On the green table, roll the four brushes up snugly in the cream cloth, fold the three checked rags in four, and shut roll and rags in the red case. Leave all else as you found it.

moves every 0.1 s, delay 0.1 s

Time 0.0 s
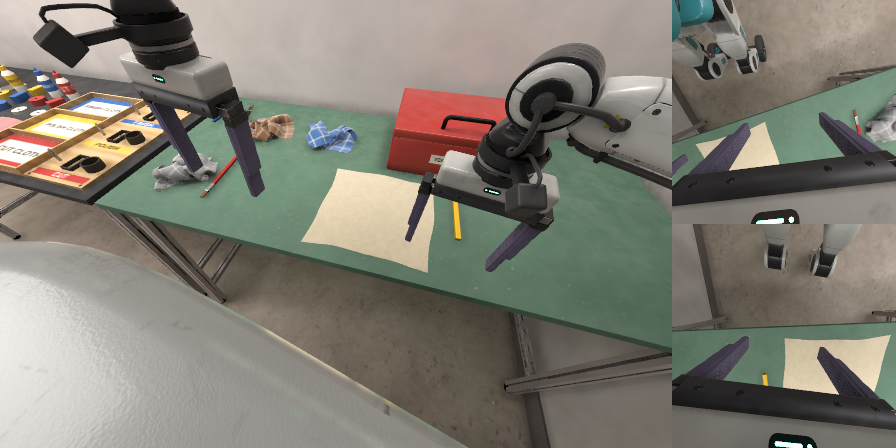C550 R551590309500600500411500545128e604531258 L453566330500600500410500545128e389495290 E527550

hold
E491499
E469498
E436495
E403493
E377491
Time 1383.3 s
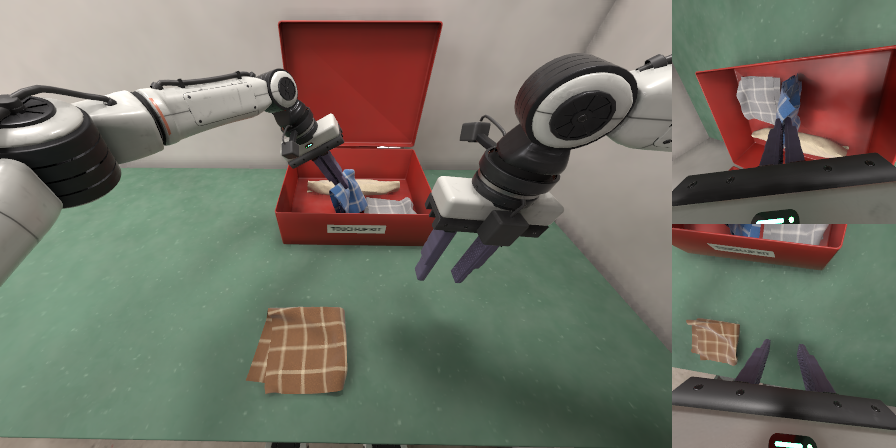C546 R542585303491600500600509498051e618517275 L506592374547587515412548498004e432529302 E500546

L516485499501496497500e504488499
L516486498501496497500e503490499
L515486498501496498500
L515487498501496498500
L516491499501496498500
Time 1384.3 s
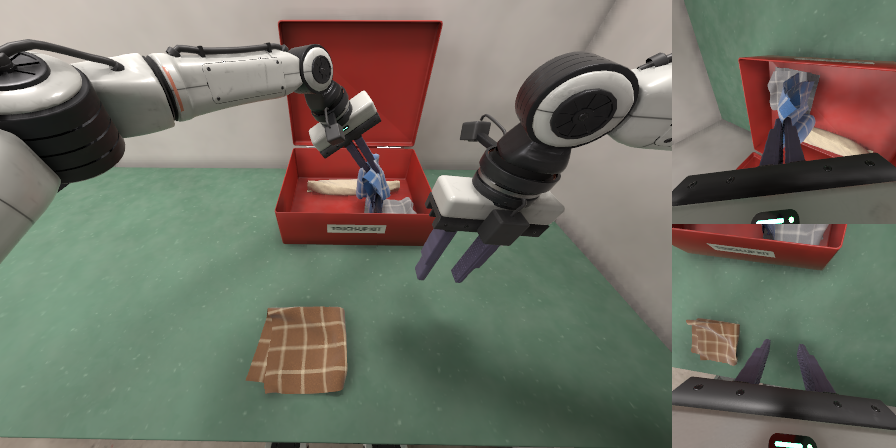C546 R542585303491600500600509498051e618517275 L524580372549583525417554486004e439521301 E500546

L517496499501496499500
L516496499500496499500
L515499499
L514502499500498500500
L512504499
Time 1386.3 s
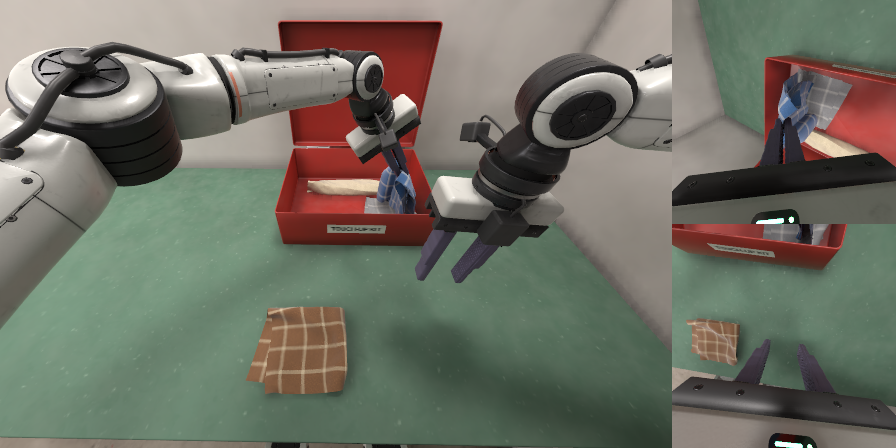C546 R542585303491600500600509498051e618517275 L540581372547583530419554478004e454521300 E500546

hold
hold
hold
hold
hold
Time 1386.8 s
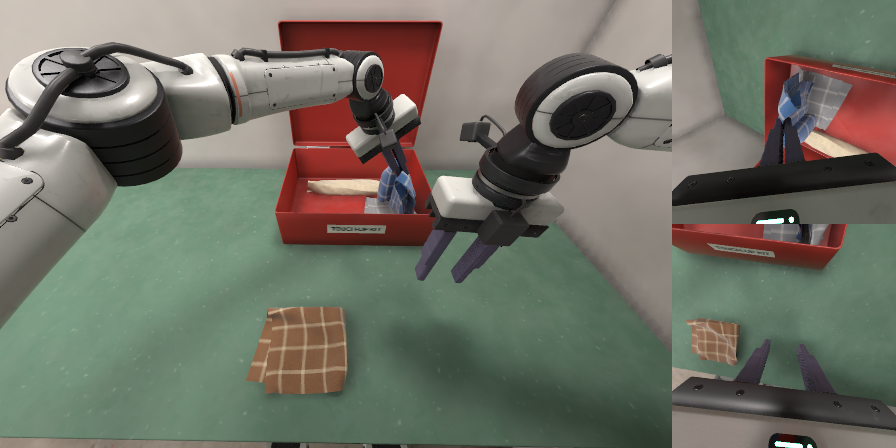C546 R542585303491600500600509498051e618517275 L540581372547583530419554478004e454521300 E500546

hold
hold
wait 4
L497505501501499499500
L494509501501499498500
L492511501501500498500
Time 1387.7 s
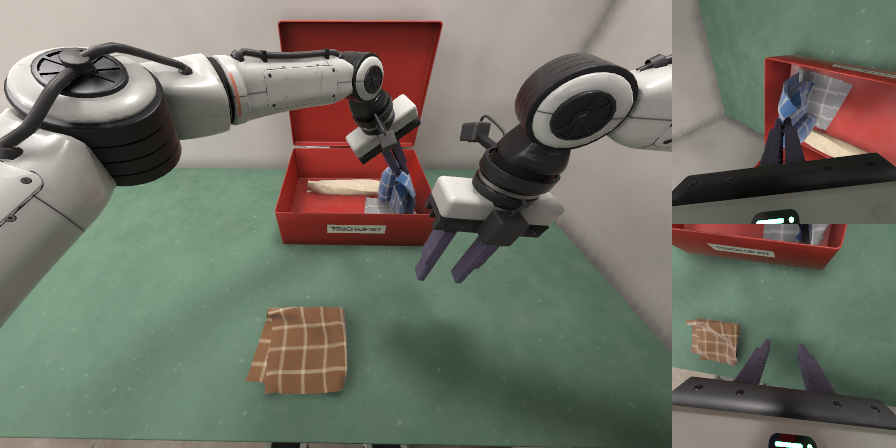C546 R542585303491600500600509498051e618517275 L540582372547583530419554478004e453521300 E500546

L492511501501501498500
L491508500
L489505500500500499500
L488503501
L488504501500501499500
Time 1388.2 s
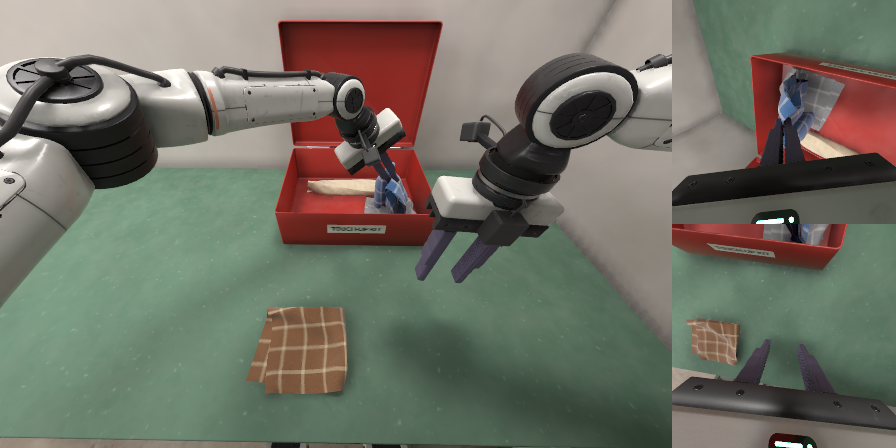C546 R542585303491600500600509498051e618517275 L535587372550581531421557479004e445523301 E500546

L489504500
L489504501
L489504501
L489504501500501500500
L487504501500502499500
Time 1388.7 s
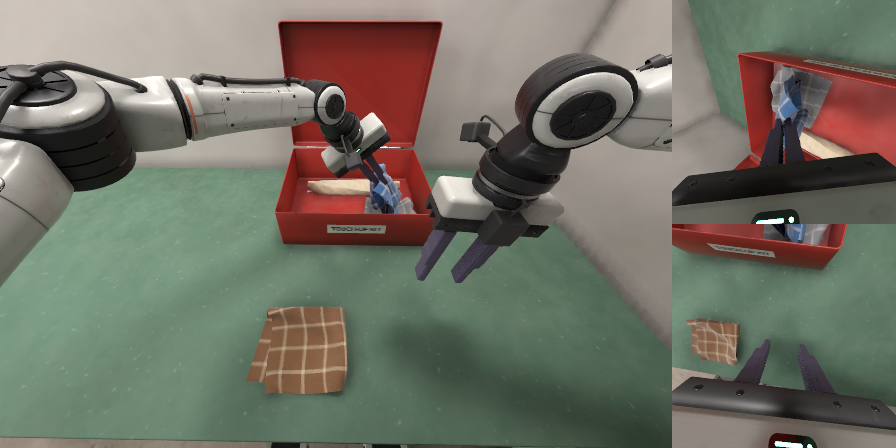C546 R542585303491600500600509498051e618517275 L529589373551580531421558480004e439524302 E500546

L486505501499502500500
L486505501499502500500e490502499
L486505501499502500500
L485505501500502500500
L486505501500502500500
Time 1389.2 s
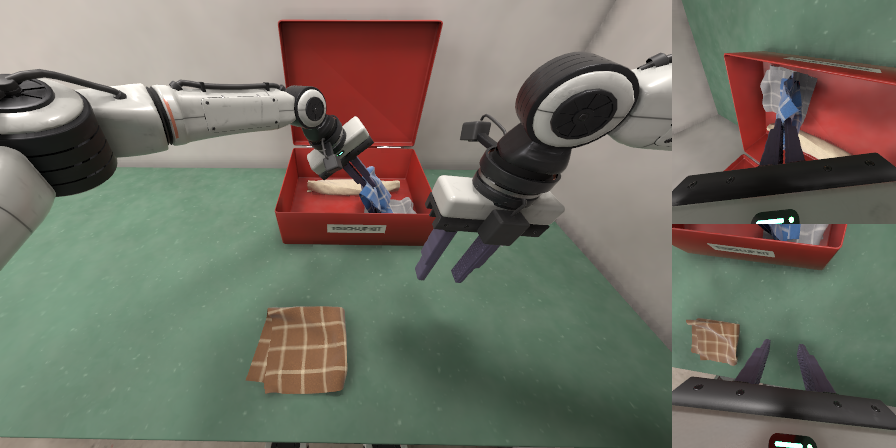C546 R542585303491600500600509498051e618517275 L521591373552580528421558482004e433526302 E500546

L486506501499503500500
L486506501499503500500
L487506501499502500500
L487507501499502501500
L487507501499503502500
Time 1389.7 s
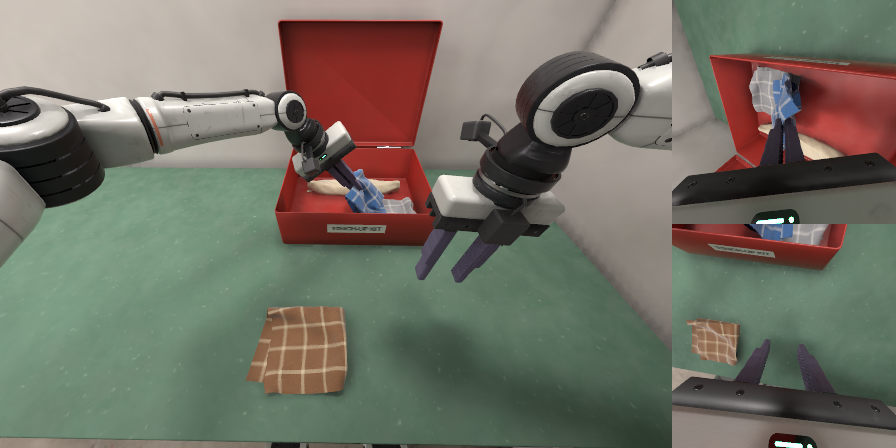C546 R542585303491600500600509498051e618517275 L513594374554581525420558485004e427529301 E500546

L487507501499503502500
L487507501499503501500
L487508501499503501500
L487508501500503502500
L488507501500503502500
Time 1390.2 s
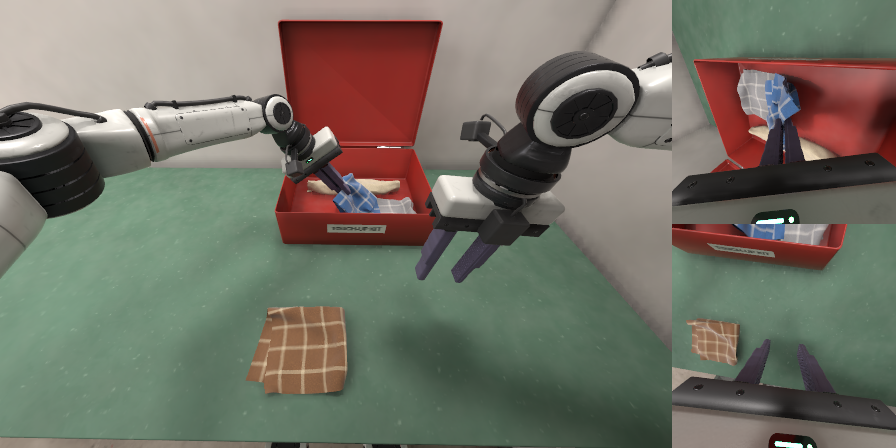C546 R542585303491600500600509498051e618517275 L506598374553582520418556489004e425533301 E500546

L487507501499503502500e500500500
L487508501499503502500e501501501
L487508501499503503500
L487509501499502505500
L487509501499502506500
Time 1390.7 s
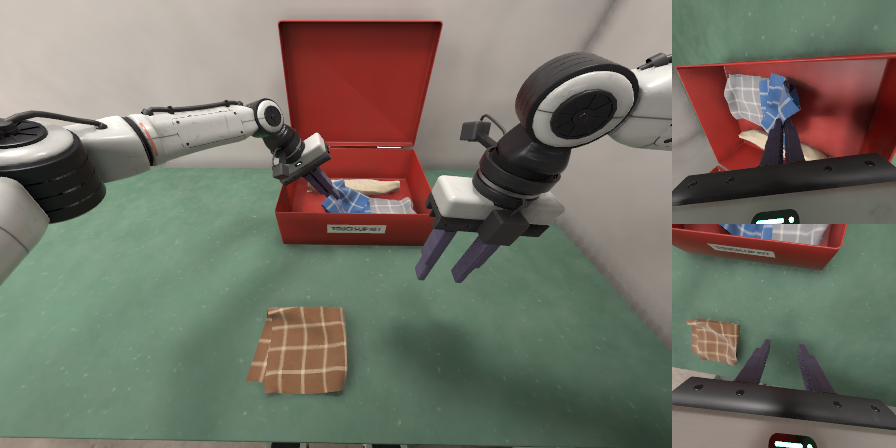C546 R542585303491600500600509498051e618517275 L499603375550585516415552493004e425534301 E500546

L487510500499502506500
L487510500499502506500
L487510500499503506500
L487509501499502506500
L487510501498502506500
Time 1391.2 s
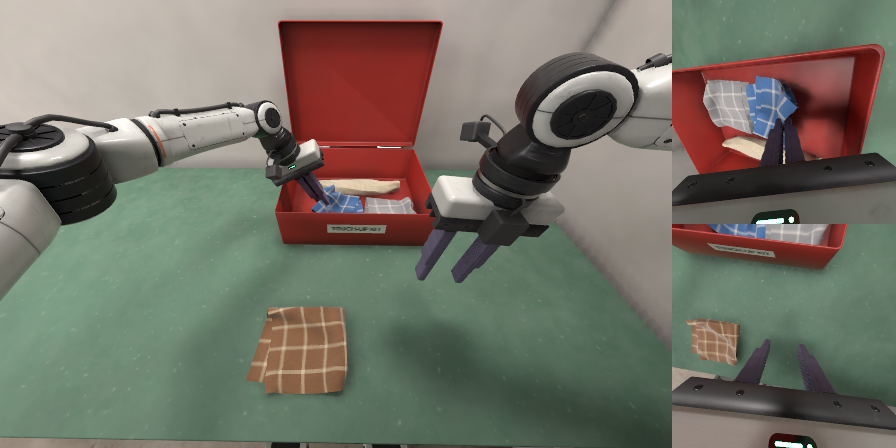C546 R542585303491600500600509498051e618517275 L492608375541590513409542496004e427535302 E500546

L489509500498502506500
L491508500499501506500
L491507500500501506500
L491507501499501506500
L491507501499501507500
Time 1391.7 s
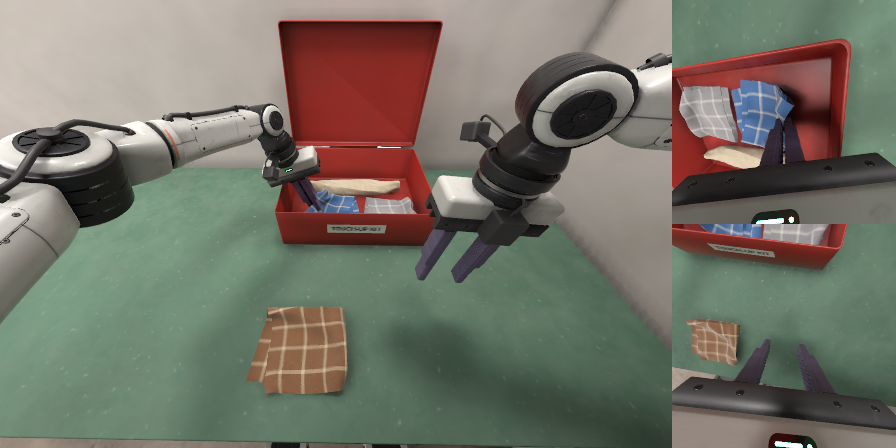C546 R542585303491600500600509498051e618517275 L486613375532594509405532498004e431537302 E500546

L493506500499501506500
L496503500
L499502500500500501500
hold
L500500500
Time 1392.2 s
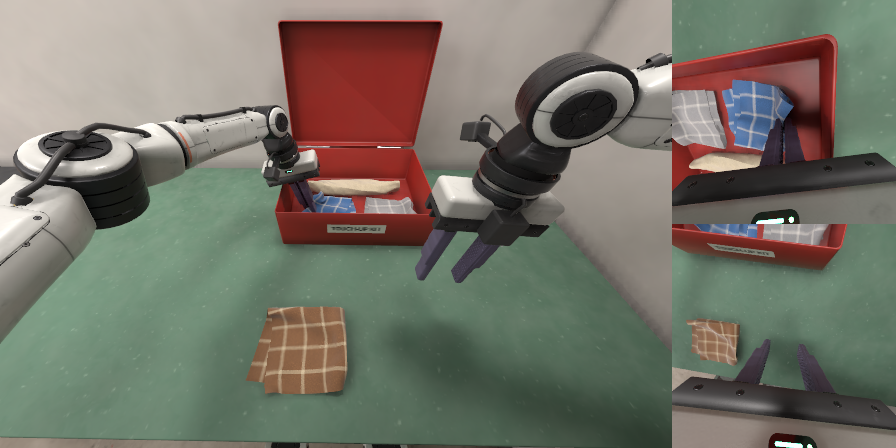C546 R542585303491600500600509498051e618517275 L483615375524597508403524499004e435538303 E500546

L500499500
L505495500500500498500
L510491500501501496500
L511488500501501495500
L511488500501501495500
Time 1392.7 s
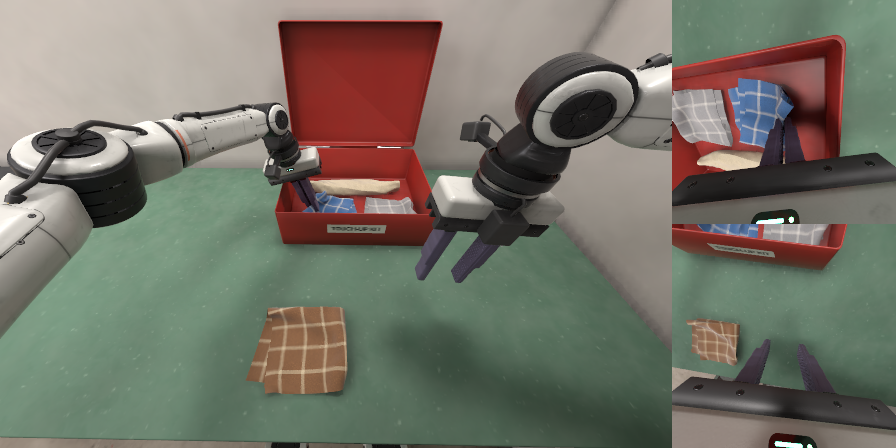C546 R542585303491600500600509498051e618517275 L486613375528596508404528500004e435537303 E500546

L512488500501500494500
L512489500501500494500
L513487499501500495500e498491500
L514485499501500496500e500490500
L514484499501500496500
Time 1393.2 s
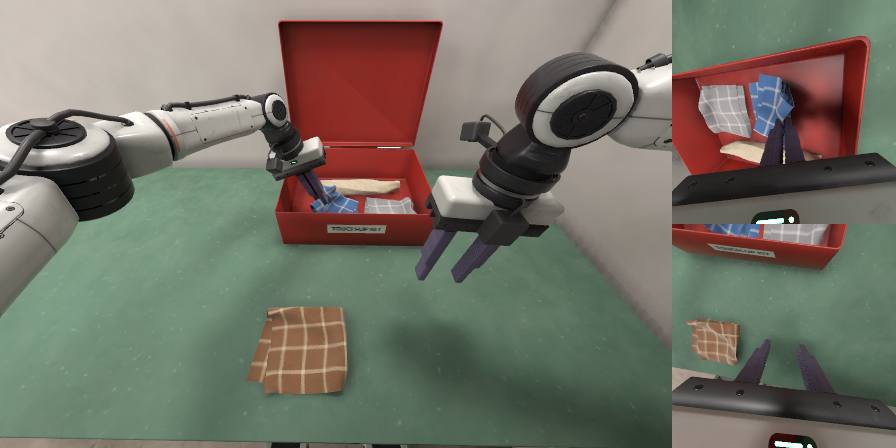C546 R542585303491600500600509498051e618517275 L492606375537592510407537501004e432534302 E500546

L514485499501499496500
L514485499501499496500
L514484499502500496500
L514484499502500496500
L514485499501499496500
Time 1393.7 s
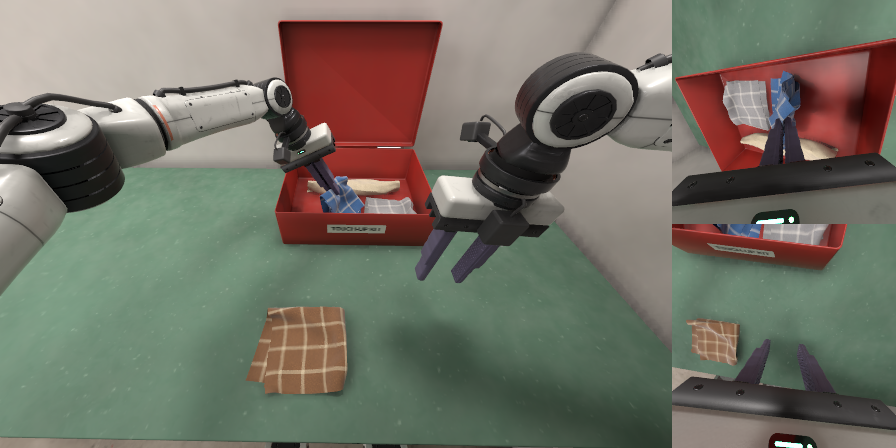C546 R542585303491600500600509498051e618517275 L500597374544589513410544501004e431531302 E500546

L515485499501499496500
L516485499501499497500
L515486499501499497500
L515486499501500497500
L516486499502500497500
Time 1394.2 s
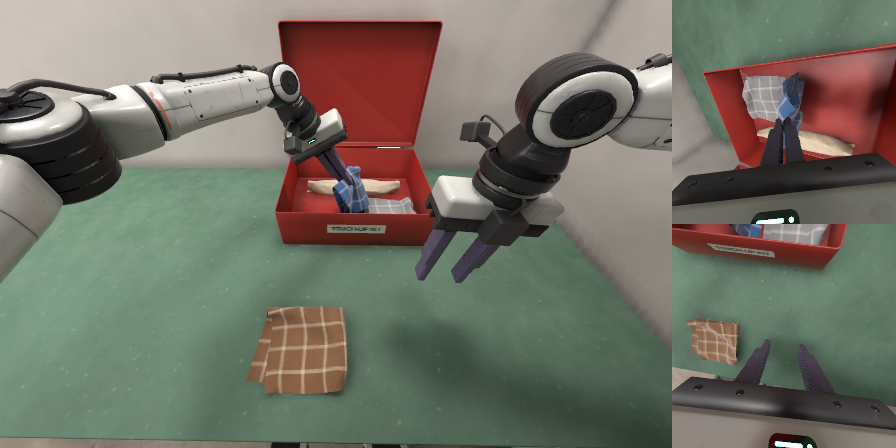C546 R542585303491600500600509498051e618517275 L508589374549586515413549500004e432528302 E500546

L516486499502499497500
L516486499501499497500
L516486500501499497500e507492499
L516490500501499498500
L516494499
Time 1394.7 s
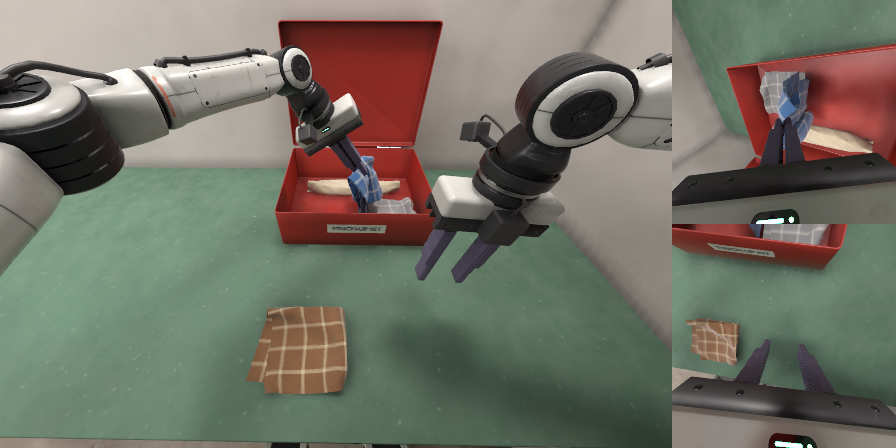C546 R542585303491600500600509498051e618517275 L517581374553583519416554500004e435525302 E500546

L517496499500499498500
L517496499
L517497499500499499500
L517496499501499499500
L517496499501499498500
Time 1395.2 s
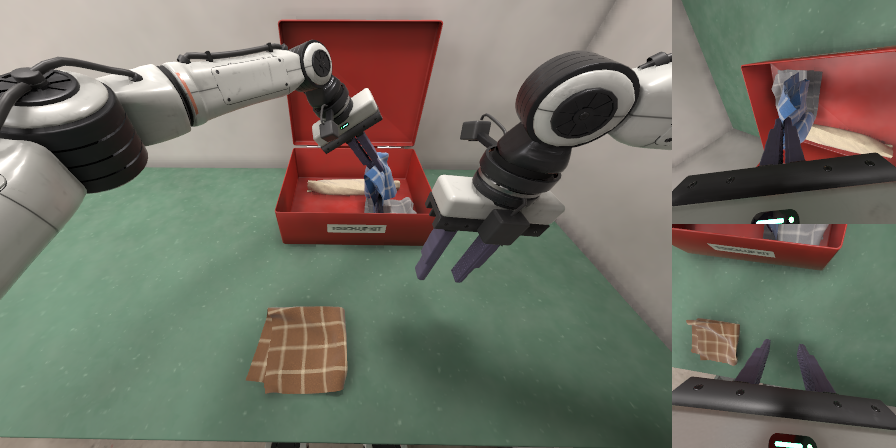C546 R542585303491600500600509498051e618517275 L527579373554582519417555499004e441524302 E500546

L516497499
L515500500500499499500
L514502500
L512503500500500499500
L512504499
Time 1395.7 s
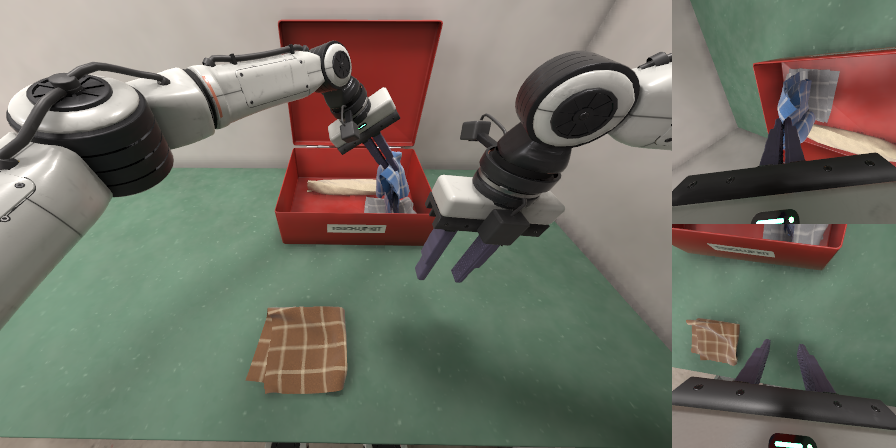C546 R542585303491600500600509498051e618517275 L535579373556581520418557498004e448525302 E500546

L512504500
L512503500501500499500
L507502500
hold
L500500500
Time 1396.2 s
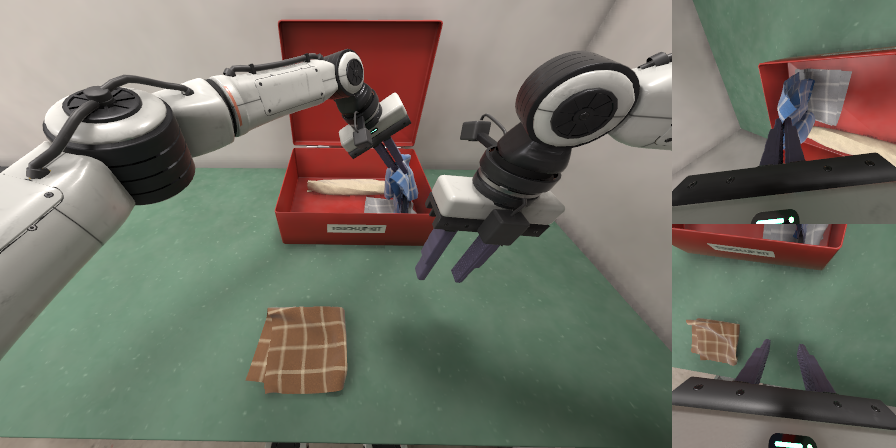C546 R542585303491600500600509498051e618517275 L540580373557580521419558499004e453527301 E500546

hold
hold
hold
hold
hold
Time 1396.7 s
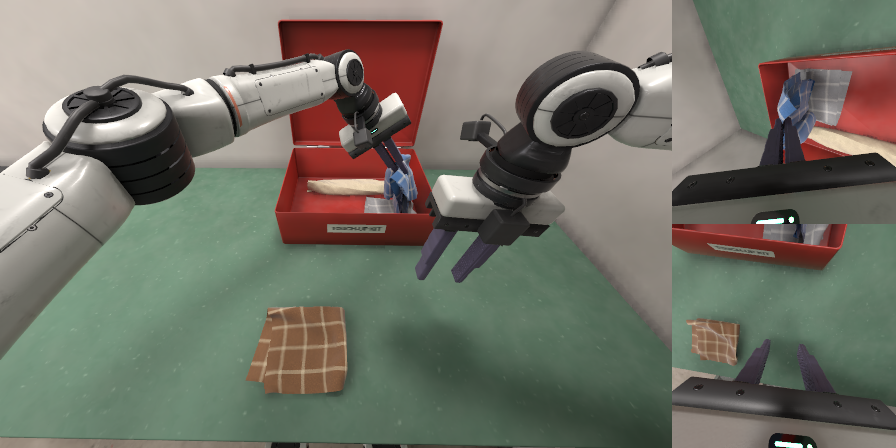C546 R542585303491600500600509498051e618517275 L540580373557580521419558499004e453527301 E500546

hold
hold
hold
hold
L497505501499500499500
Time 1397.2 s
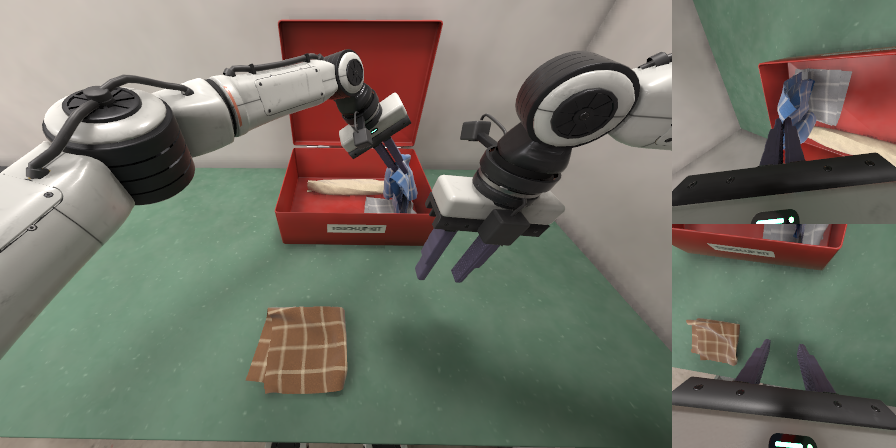C546 R542585303491600500600509498051e618517275 L540580373557580521419558499004e453527301 E500546

L495510501499500498500e492503501
L494512501500501498500
L494510501500501498500
L492508501500500498500
L490505501500500498500
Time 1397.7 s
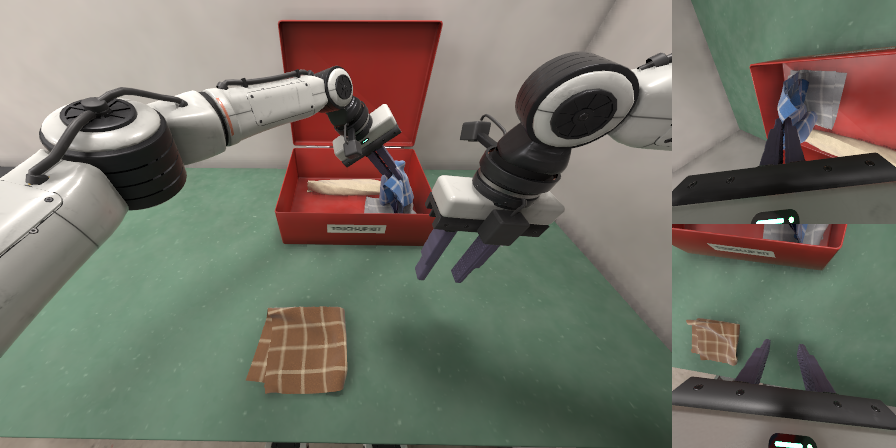C546 R542585303491600500600509498051e618517275 L537586373559578520420561499004e449530302 E500546

L489504500
L489503500500501499500
L489503501
L489503501500500499500
L489503501500500498500
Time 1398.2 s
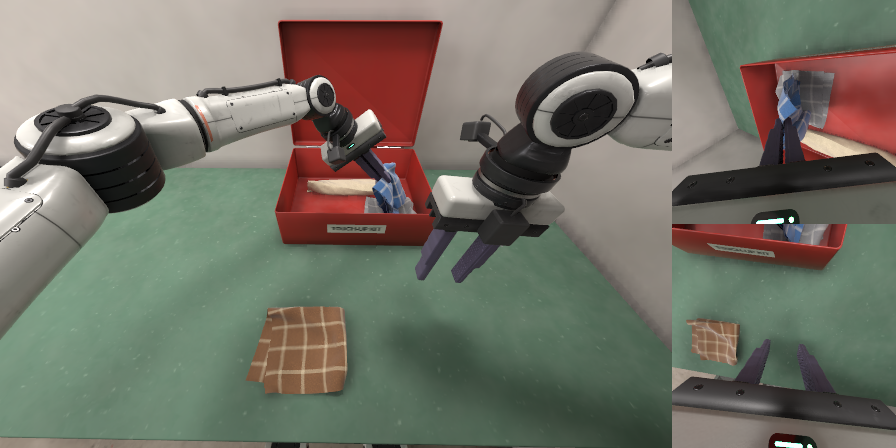C546 R542585303491600500600509498051e618517275 L531588373561577520422562500004e442531303 E500546

L489504501
L488505500
L487505500500501500500
L487504501
L487504501499501500500
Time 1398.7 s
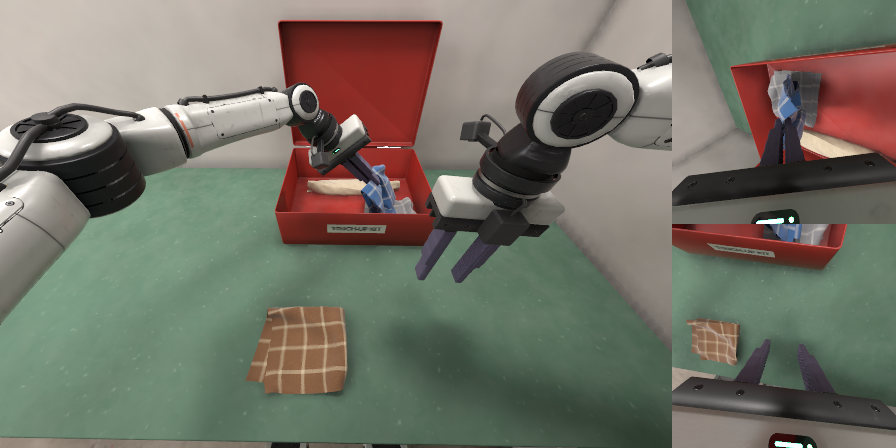C546 R542585303491600500600509498051e618517275 L524590374562576519423564500004e435533303 E500546

L487505500
L487505501499501500500
L487504501e493499499
L487504501500501500500
L487504500500501500500
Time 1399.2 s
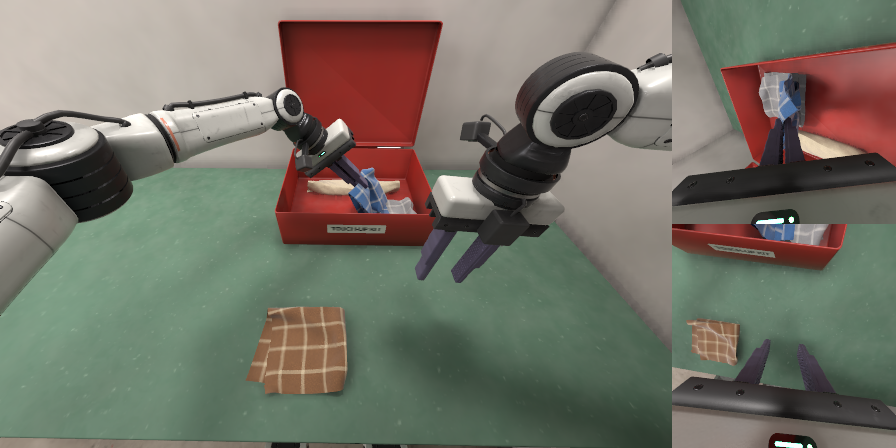C546 R542585303491600500600509498051e618517275 L517592374563576517423563501004e431535302 E500546

L487506500499501500500
L486505501499501500500
L486505501499501501500
L485505501
L485506501499501501500
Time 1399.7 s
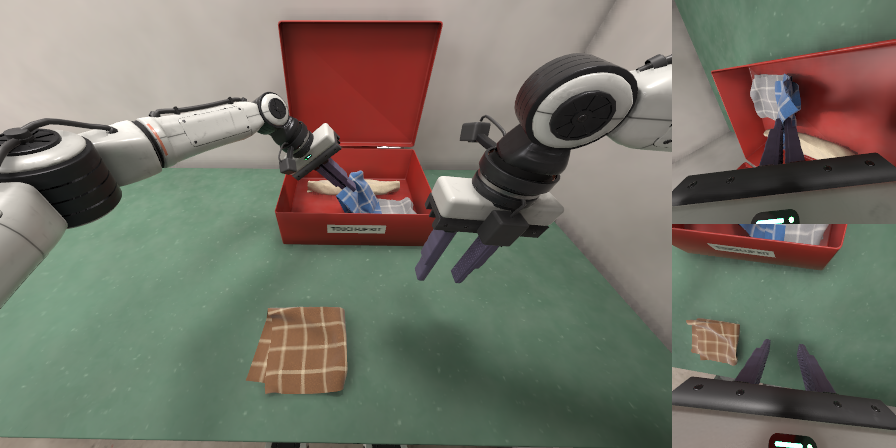C546 R542585303491600500600509498051e618517275 L510595375562577515422563501004e427537302 E500546

L485506500499501501500
L486506500500501501500
L485506500500501501500
L485506501499501501500
L488506501499502501500
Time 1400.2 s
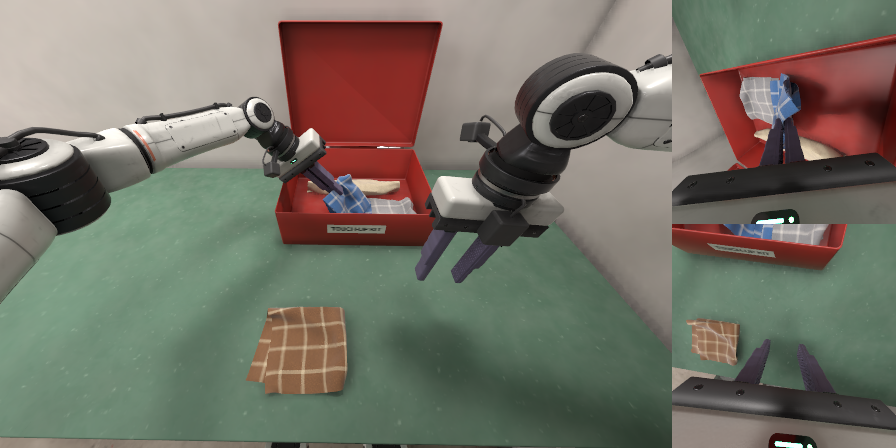C546 R542585303491600500600509498051e618517275 L501599375561578514421562502004e423539301 E500546

L491508501499502501500
L491509501499501501500
L491509500499501501500
L491508500499501501500
L491508501500501501500
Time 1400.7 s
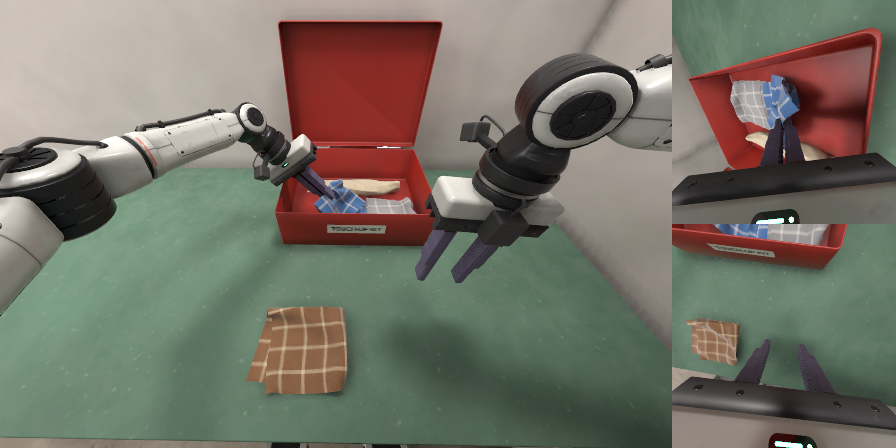C546 R542585303491600500600509498051e618517275 L496603375560579510420560503004e423541301 E500546

L493509501500501501500
L494509500
L496508500500500501500
L496508500500500502500
hold
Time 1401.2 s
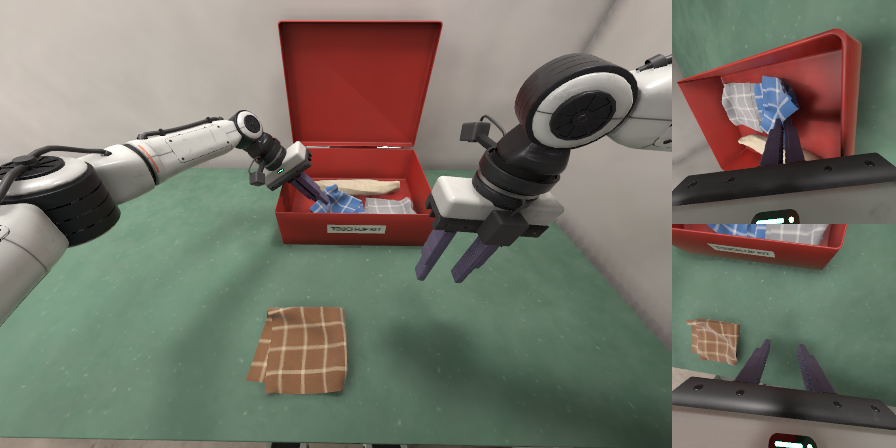C546 R542585303491600500600509498051e618517275 L493608375559580510419559504004e423543301 E500546

L499502500
hold
hold
L498503500500499503500e502494502
L495506500499499507500
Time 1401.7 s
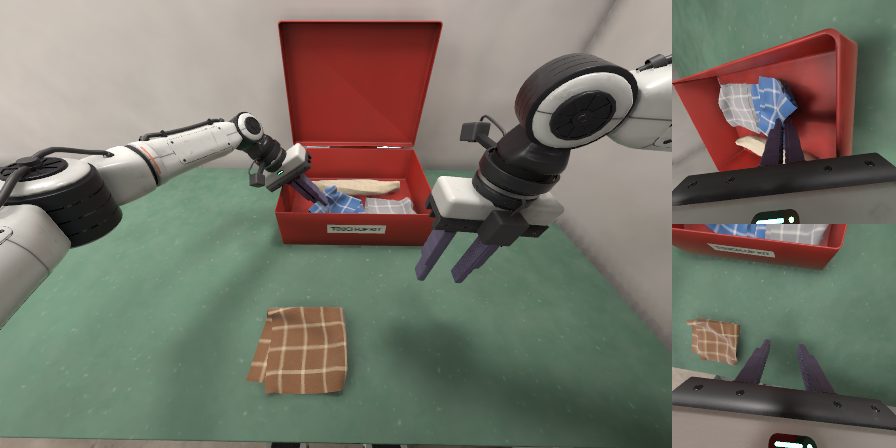C546 R542585303491600500600509498051e618517275 L492609375558581509418558504004e423544301 E500546

L494507500499499509500
L493508500499499509500
L493508500500499509500
L493507500500499509500
hold
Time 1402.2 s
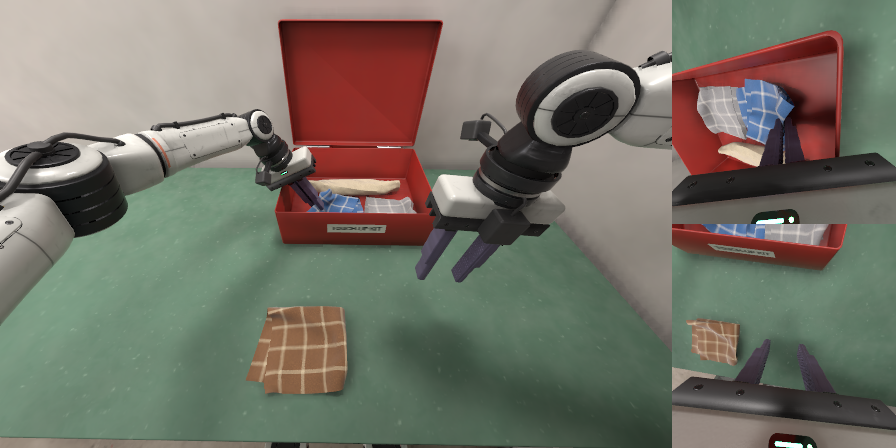C546 R542585303491600500600509498051e618517275 L489613375544589509410544501004e427540302 E500546

L499501500500500502500
hold
hold
L499499500500500500507
L498498501499500500518
L498498501
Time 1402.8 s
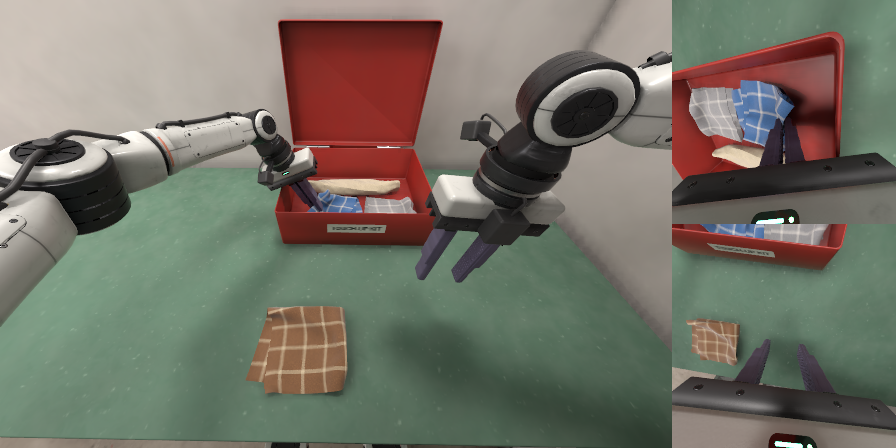C546 R542585303491600500600509498051e618517275 L488613375541591509409541501004e428539302 E500546

L499497500
L498494499
L497490499
L496488499
L496488499
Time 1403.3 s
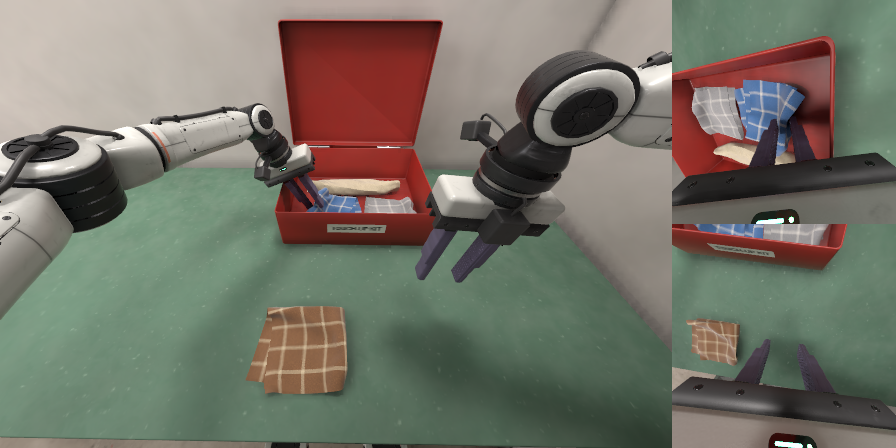C546 R542585303491600500600509498051e618517275 L487610375541591509409541501022e428538302 E500546

L497488499
L497487499500500500504
L499486498500500502500
L500484497499500504506
L502482496499500505500
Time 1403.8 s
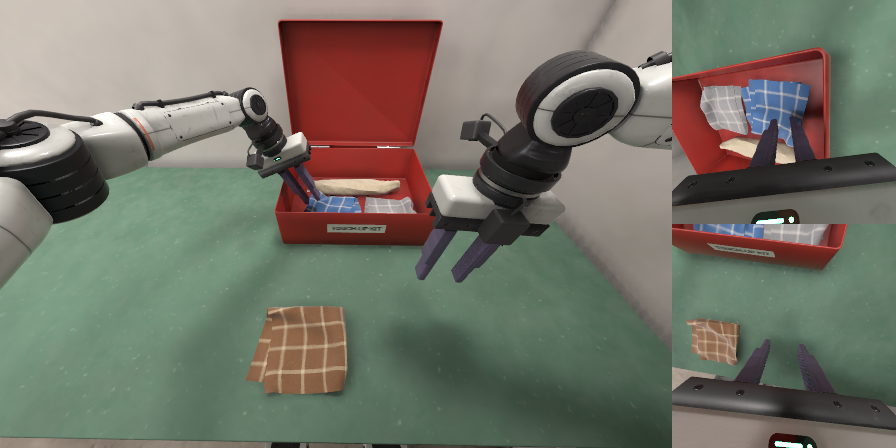C546 R542585303491600500600509498051e618517275 L485603375540591509408540501022e425534301 E500546

L501482496499500505500e508482500
L501482497499500504500e508485500
L501482497499499504508e508486500
L505485494499500506500e512489501
L508486493499501507507e516488500
